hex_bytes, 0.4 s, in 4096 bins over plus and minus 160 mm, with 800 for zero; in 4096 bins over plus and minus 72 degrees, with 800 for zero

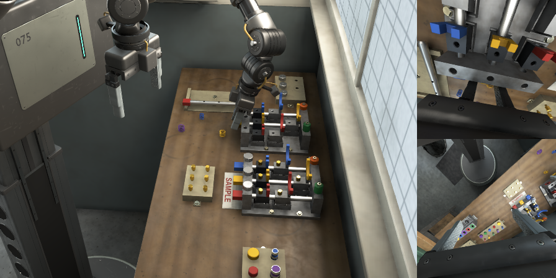R -143 559 824, 0 100 0, 53 0 85, 110. L 84 917 1213, -27 96 2, -7 0 -100, 35. Base. Camera 964, 0 63 78, 100 0 0

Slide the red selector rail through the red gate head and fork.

8008008008008008000006285957008027B97F99F2800800800
